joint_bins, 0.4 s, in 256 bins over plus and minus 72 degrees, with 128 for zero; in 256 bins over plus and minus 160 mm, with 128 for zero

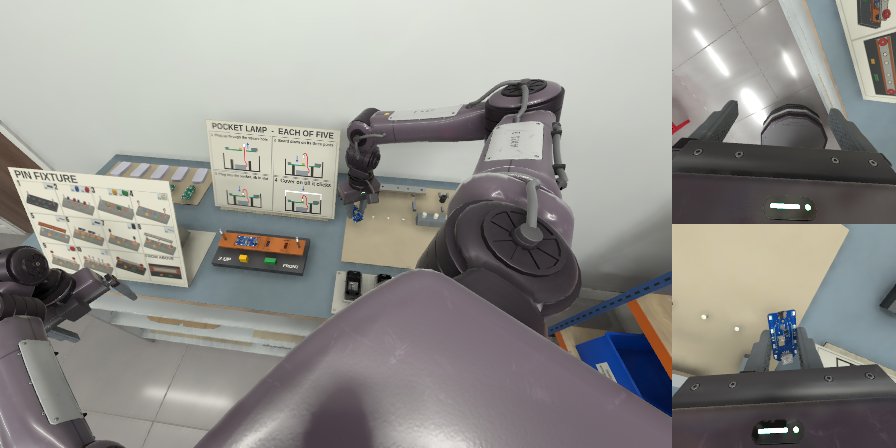R joints 95 83 -118 92 -66 2 -54, 395 -496 74, 2 3 -100, 46 89 4, 30. L joints 39 -8 1 63 -30 -104 33, 621 128 106, 0 0 -100, 0 -100 0, 110. Torso joints 775. Base. Head -49 52. Camera 104 -60 680, 40 -47 -79, -76 -65 0

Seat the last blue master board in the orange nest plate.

124 126 138 143 132 121 206 0 128 128 128 128 128 128 128 255 128 128 128 128 128 128
